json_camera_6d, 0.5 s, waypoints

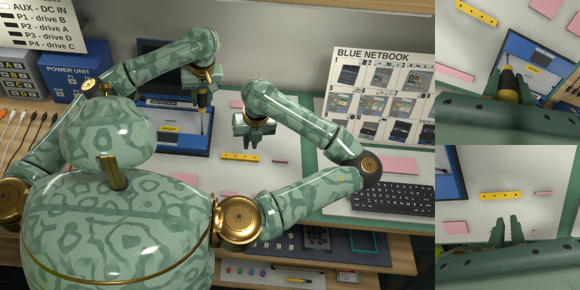R 93 -3 1090, -3 55 83, 100 -5 8, 13. L -46 -128 1119, -3 60 80, -99 7 -9, 29. Base. Camera 1842, 3 -60 -80
{"right": {"position": [0.093, -0.003, 1.090], "rotation": [-0.086, -0.832, 0.549, 0.996, -0.052, 0.076], "gripper": 0.013}, "left": {"position": [-0.046, -0.128, 1.119], "rotation": [0.113, 0.798, -0.592, -0.993, 0.072, -0.093], "gripper": 0.029}, "base": [0.000, 0.000, 0.000]}

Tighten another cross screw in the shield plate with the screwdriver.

{"right": {"position": [0.093, -0.003, 1.091], "rotation": [-0.086, -0.831, 0.549, 0.996, -0.052, 0.077], "gripper": 0.013}, "left": {"position": [-0.041, -0.127, 1.120], "rotation": [-0.818, 0.449, -0.360, -0.574, -0.669, 0.472], "gripper": 0.000}, "base": [0.000, 0.000, 0.000]}
